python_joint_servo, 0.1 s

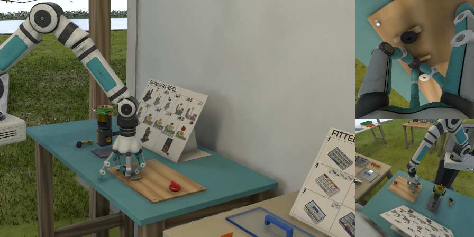R joints 50 36 106 0 38 41, 391 -403 8, 0 0 -100, -1 -100 0, 21, tips 0 -19 132, 101 -33 138, 11 15 133, -11 16 132, -97 -31 141. Torso joints 675. Camera -685 -1595 655, 72 64 -26, 67 -74 4
arm.servo_j([0.880, 0.633, 1.845, -0.008, 0.661, 0.710])
arm.gripper.move(0.021)
arm.move_thumb(0.000, -0.019, 0.132)
arm.move_index(0.101, -0.033, 0.138)
arm.move_middle(0.011, 0.015, 0.133)
arm.move_ring(-0.011, 0.016, 0.132)
arm.move_little(-0.097, -0.031, 0.141)
torso.move(0.675)

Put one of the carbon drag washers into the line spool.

arm.servo_j([0.880, 0.598, 1.850, -0.008, 0.691, 0.710])
arm.gripper.move(0.007)
arm.move_thumb(0.000, -0.016, 0.130)
arm.move_index(0.096, -0.031, 0.141)
arm.move_middle(0.009, 0.012, 0.131)
arm.move_ring(-0.010, 0.014, 0.131)
arm.move_little(-0.094, -0.030, 0.143)
